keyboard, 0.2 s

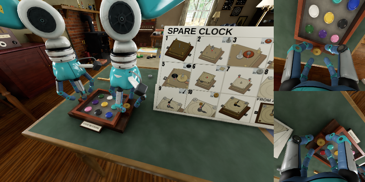R -31 210 217, 0 100 0, -95 0 32, 48, tips 0 -30 123, 31 0 123, 0 32 123, -29 0 123. L -207 211 262, 0 100 0, 73 0 -68, 46, tips 0 28 122, 32 0 123, 0 -31 123, -27 0 123. Base. Head -10 37. Camera 271, 0 60 80, 100 0 0

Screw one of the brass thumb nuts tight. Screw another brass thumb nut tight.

R> d9 r31 s6 z12 index -4 0 1 middle 0 -1 0 L> a5 r32 s9 z14 index -2 0 1 middle 0 1 1
